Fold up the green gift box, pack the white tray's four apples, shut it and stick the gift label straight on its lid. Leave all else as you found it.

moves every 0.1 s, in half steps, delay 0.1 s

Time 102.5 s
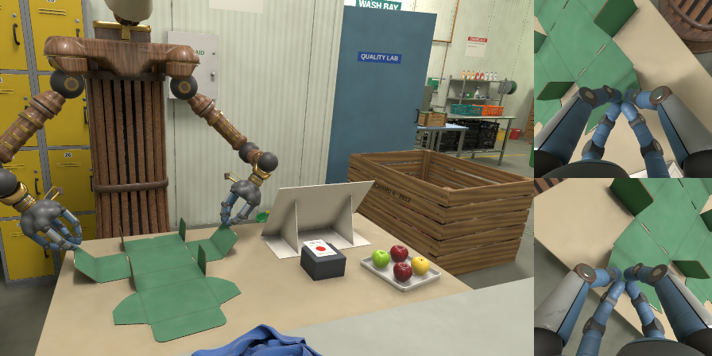C517 R347647522552581526545500411013t500484679i516500678m500517679r490501675e241604581 L469647584448581473455500589013t500516679i516500679m500484679r491500675e483605704

R484514494503500495500r495499503e497498503 L511516509499500504500r494500503
R467528487504500493500r494499504 L528530519496500507500r493500504
R461540482504500493500r495499502 L536540523495500510500r494501503
R461546482504500493500r498500501 L538544522496498507500r497500501
R474548489504500491500 L525550515496498507500e492508502
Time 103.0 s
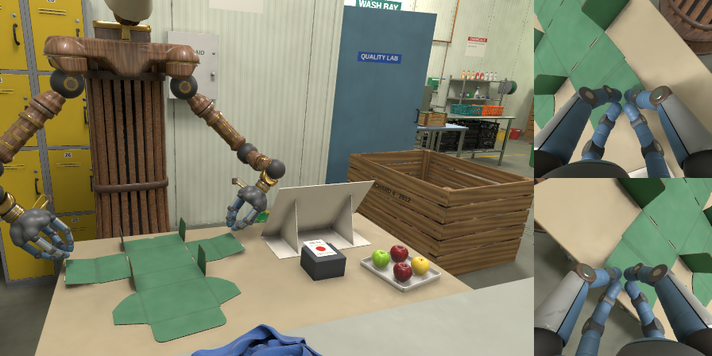C517 R340654519556578529546500411013t500484679i516500678m500517679r484500679e240605583 L476654587443577471455500589013t500516679i516500679m500484679r484500679e481607706

R489544497504502493500 L506546507496500507500
R508526506 L491526496
R520502511499500498500 L479502492500500500500
R518476511501498496500e502496493 L479476492499500502500
R511454509503500495500e495490491 L486454494497500505500
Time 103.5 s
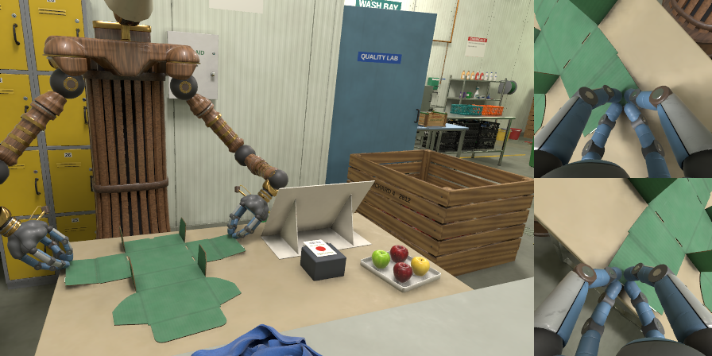C517 R341661519560574530545500411013t500484679i516500678m500516679r482500680e242609586 L475661587440574469454500589013t500516679i516500679m500484679r482500680e478610706

R520436513504500493500e497492490 L478436490496500507500r503500499
R530426516504500491500r502500499e501494489 L469424486495500510500
R540424522504500493500r503500498e506494486 L457422481r503500499
R548426528505500494500e510494483 L449424475497500505500r503500499
R562428534e515494479 L437428469
